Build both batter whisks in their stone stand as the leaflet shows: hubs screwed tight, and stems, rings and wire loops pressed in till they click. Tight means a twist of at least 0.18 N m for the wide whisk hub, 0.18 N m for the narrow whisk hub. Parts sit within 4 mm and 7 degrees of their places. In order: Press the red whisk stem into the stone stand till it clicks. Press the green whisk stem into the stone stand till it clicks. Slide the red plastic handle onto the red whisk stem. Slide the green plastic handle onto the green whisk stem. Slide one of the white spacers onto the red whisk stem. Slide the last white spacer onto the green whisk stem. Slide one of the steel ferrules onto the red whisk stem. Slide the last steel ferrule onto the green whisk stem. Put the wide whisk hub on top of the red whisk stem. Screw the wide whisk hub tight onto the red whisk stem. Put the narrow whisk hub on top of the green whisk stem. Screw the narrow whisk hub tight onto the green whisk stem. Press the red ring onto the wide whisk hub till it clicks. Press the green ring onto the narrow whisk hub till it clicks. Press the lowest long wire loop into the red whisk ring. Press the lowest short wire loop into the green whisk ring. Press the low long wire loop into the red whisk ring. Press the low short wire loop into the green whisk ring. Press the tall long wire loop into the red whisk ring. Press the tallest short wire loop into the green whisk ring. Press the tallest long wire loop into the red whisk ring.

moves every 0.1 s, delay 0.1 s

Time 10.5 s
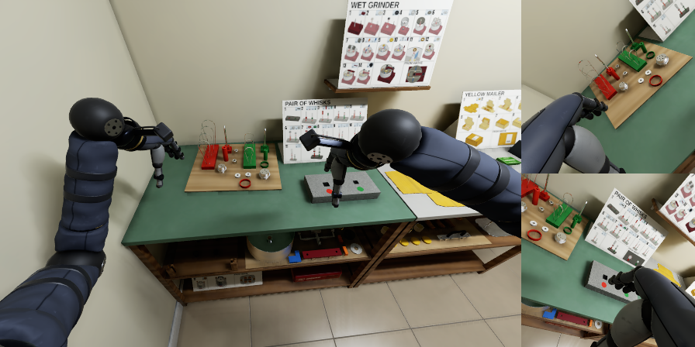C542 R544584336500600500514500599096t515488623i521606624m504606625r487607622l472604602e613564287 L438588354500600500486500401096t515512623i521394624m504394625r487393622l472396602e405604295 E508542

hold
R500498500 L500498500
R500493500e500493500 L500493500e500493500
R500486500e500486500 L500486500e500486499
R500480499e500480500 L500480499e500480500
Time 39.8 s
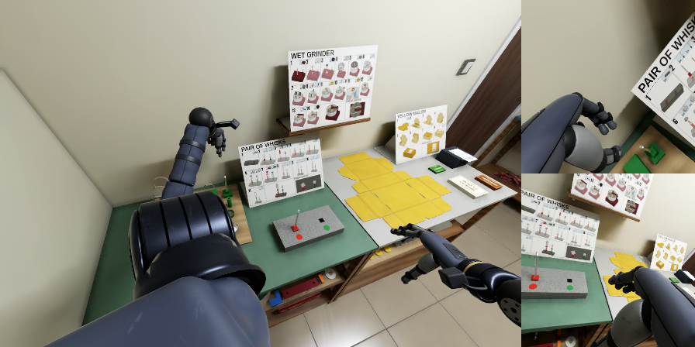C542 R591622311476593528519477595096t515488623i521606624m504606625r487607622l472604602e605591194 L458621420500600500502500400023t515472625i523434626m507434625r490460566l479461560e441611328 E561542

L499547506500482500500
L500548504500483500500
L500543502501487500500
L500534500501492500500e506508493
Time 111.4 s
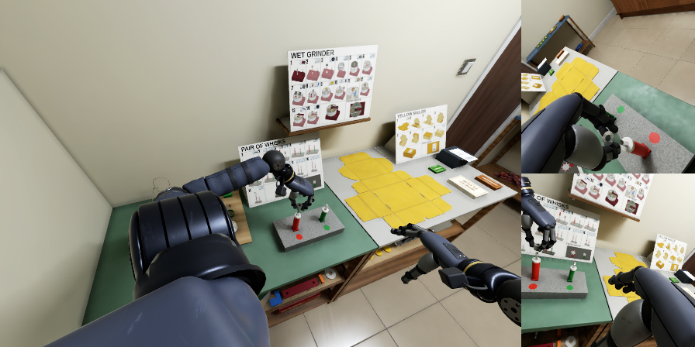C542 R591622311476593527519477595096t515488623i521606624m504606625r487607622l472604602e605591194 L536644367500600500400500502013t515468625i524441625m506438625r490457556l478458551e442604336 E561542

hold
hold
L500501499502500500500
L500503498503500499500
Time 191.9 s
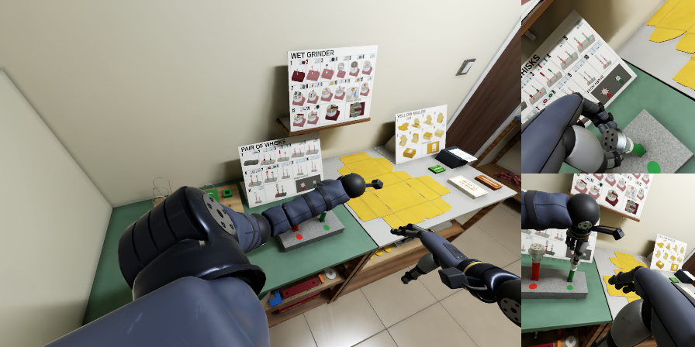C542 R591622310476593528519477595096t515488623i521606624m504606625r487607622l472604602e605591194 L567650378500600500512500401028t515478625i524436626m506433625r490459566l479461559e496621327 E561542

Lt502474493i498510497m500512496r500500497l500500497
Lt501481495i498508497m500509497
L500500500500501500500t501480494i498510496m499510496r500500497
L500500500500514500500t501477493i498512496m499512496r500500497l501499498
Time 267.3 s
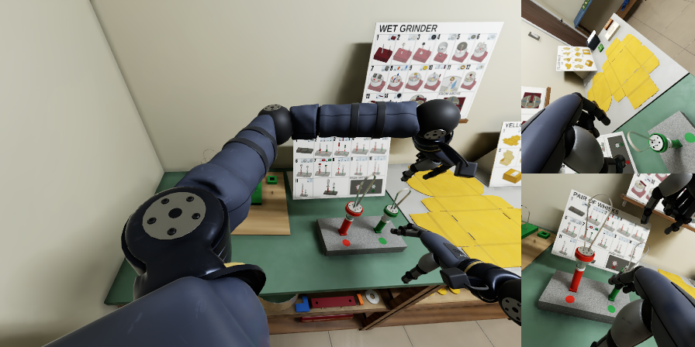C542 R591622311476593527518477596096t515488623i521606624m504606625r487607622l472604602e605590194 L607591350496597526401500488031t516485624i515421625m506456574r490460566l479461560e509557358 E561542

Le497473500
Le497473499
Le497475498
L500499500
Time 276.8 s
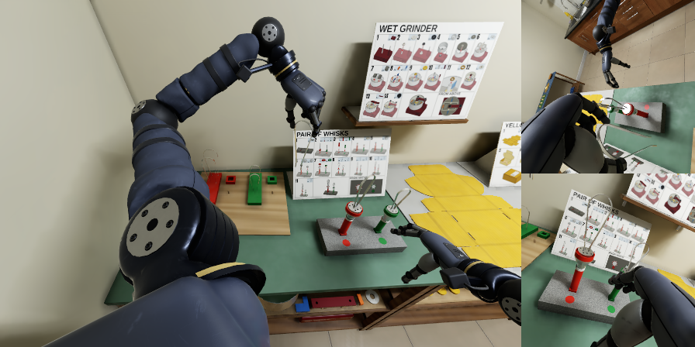C542 R591622311476593527518477595096t515488623i521606624m504606625r487607622l472604602e605591194 L531563367518597518429500571036t515489625i515421625m506455563r490457556l478458551e443551356 E561542

L544474481500511500500e543473511
L543474481501510500500e545475508
L544477481500510500500
L546480481500509499500
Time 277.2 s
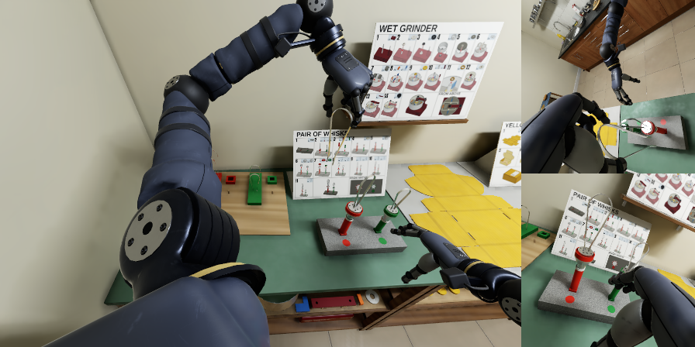C542 R591622311476593527518477595096t515488623i521606624m504606625r487607622l472604602e605591194 L551551358520597515442500581036t515489625i515421625m506455563r490457556l478458551e462540361 E561542

L547487480500508499500
L544498481500507499500
L529521487500505500500
L512542494500503500500e500513503
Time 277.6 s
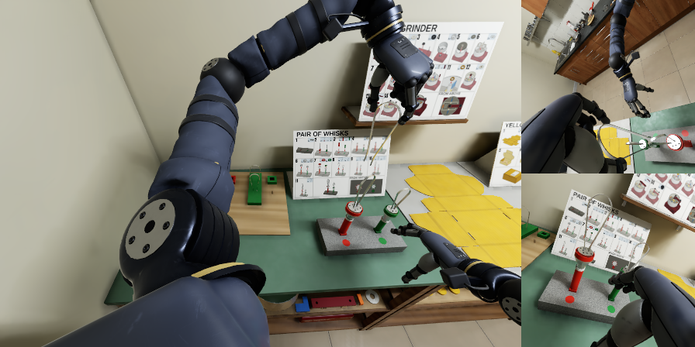C542 R591622311476593528518477595096t515488623i521606624m504606625r487607622l472604602e605590195 L571546350522597512453500588036t515489625i515421625m506455563r490457556l478458551e482533361 E561542

L502553500e489519505
L498554501e487521505
L499553500500500499500e488520504
L500550499e489515502
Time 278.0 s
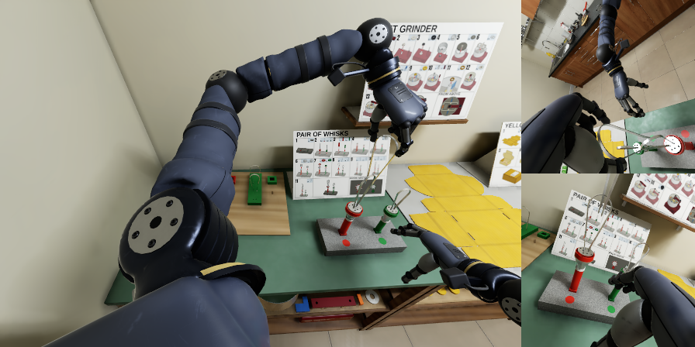C542 R591622311476593528518476595096t515488623i521606624m504606625r487607622l472604602e605591194 L574567348522597511455500589036t515489625i515421625m506455563r490457556l478458551e481541363 E561542

L500540499e492512501
L499528500
L499515500
hold
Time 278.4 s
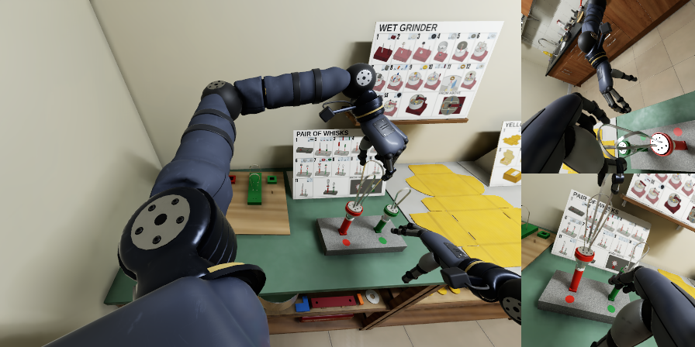C542 R590622311476593528518477595096t515488623i521606624m504606625r487607622l472604602e605590195 L574584348523597511455500589036t515489625i515421625m506455563r490457556l478458551e477546364 E561542

hold
hold
hold
L499501502
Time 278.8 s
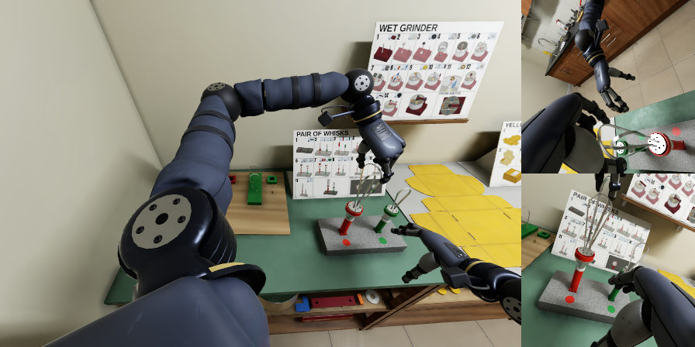C542 R591621311476593528518476595096t515488623i521606624m504606625r487607622l472604602e605590195 L574585348523597511455500589036t515489625i515421625m506455563r490457556l478458551e477547364 E561542

L499503503500499500500
L499503502
L500502500
L500501500
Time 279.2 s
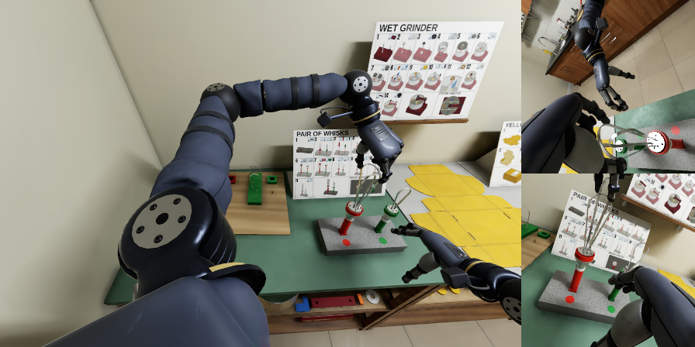C542 R591621311476593528518477595096t515488623i521606624m504606625r487607622l472604602e605590194 L574586349523597512454500589036t515489625i515421625m506455563r490457556l478458551e477547364 E561542

hold
hold
hold
L499501500500499500500
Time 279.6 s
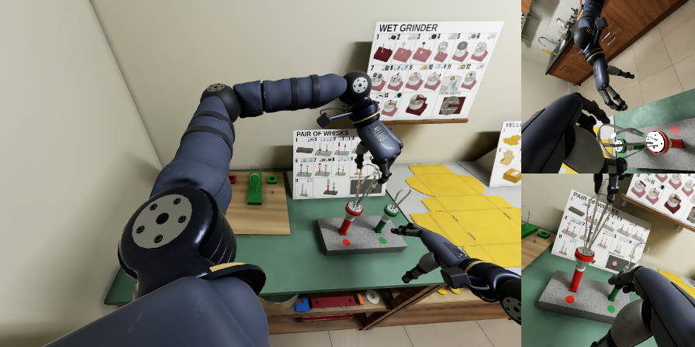C542 R591622311476593528518477595096t515488623i521606624m504606625r487607622l472604602e605590194 L574587349523597512454500589036t515489625i515421625m506455563r490457556l478458551e477547364 E561542

hold
L500502499
L500502499
L500503499
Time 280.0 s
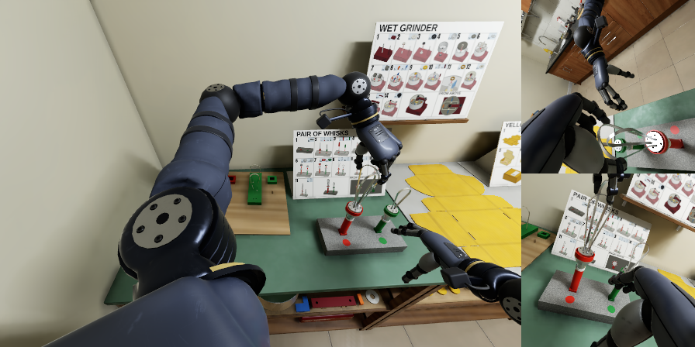C542 R591621311476593528518477595096t515488623i521606624m504606625r487607622l472604602e605590195 L574587349523597512453500588036t515489625i515421625m506455563r490457556l478458551e477547364 E561542

L500503500
L500503500
L500502500
hold
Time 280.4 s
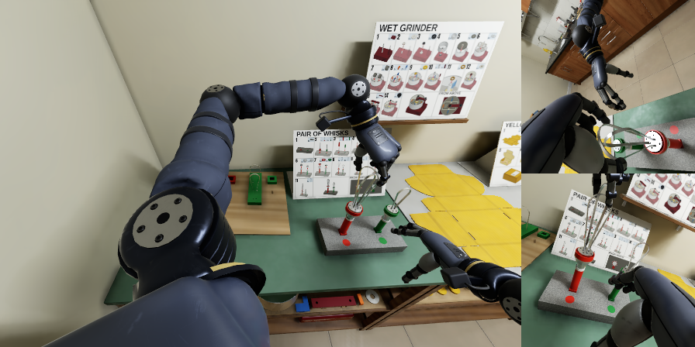C542 R591621311476593528518477595096t515488623i521606624m504606625r487607622l472604602e605590194 L574589349523597512453500589036t515489625i515421625m506455563r490457556l478458551e477548364 E561542

hold
L499504500
L499508500
L500509500
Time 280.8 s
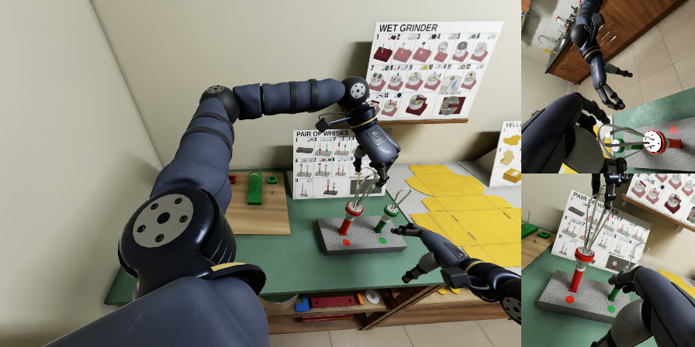C542 R591621311476593528518476595096t515488623i521606624m504606625r487607622l472604602e605590195 L573590349523597512454500589036t515489625i515421625m506455563r490457556l478458551e476548364 E561542

L500509500t499488499r500499500
L500511500
L500513500
L500511501
